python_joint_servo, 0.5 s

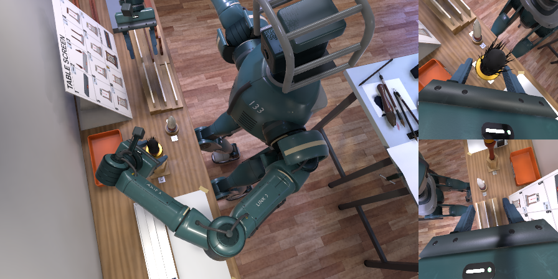R joints 142 70 -121 108 -38 80 -53, 380 -231 274, -1 61 -79, 100 0 -2, 61. L joints 103 29 -98 81 -40 91 -92, 425 62 181, -49 -37 -78, -59 81 -1, 68. Torso joints 303. Base. Camera 423 352 986, -20 -32 -92, -95 30 10
right.servo_j([2.472, 1.219, -2.114, 1.884, -0.664, 1.393, -0.929])
right.gripper.move(0.061)
left.servo_j([1.797, 0.505, -1.707, 1.412, -0.704, 1.593, -1.608])
left.gripper.move(0.068)
torso.move(0.303)
base.move(0.000, 0.000, 0.000)

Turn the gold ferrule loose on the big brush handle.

right.servo_j([2.471, 1.220, -2.115, 1.885, -0.664, 1.392, -0.930])
left.servo_j([1.780, 0.327, -1.702, 1.226, -0.758, 1.855, -1.959])
left.gripper.move(0.028)
torso.move(0.304)
